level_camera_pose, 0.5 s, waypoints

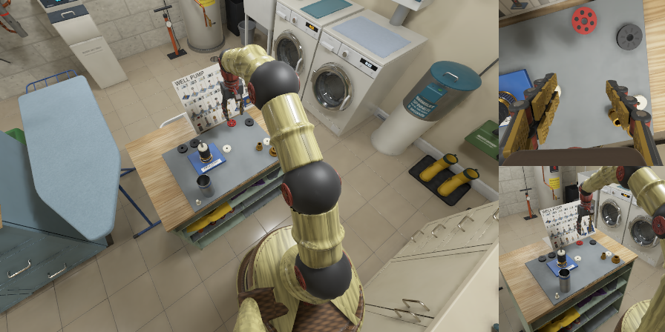R -75 746 725, 0 100 0, 92 0 39, 65. Camera 1732, 0 87 49, 100 0 0
R481686431500600500592500539065

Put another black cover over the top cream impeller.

R501716453500600500582500558065
